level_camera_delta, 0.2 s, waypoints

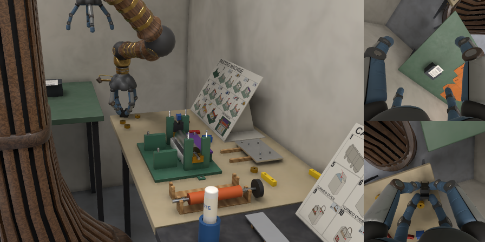R -262 570 1646, 0 100 1, 71 -1 70, 35, tips 0 -26 179, 26 2 180, 1 28 179, -25 -1 179. L -468 222 1949, 0 100 0, 31 0 -95, 195, tips 0 110 179, 110 0 179, 0 -110 179, -110 0 179. Base. Camera 605, 1 35 94, 100 -2 0

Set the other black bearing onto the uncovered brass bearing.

R500501500500500500483t500509495i485496492m498488493r512503493 L500500500 B500500500
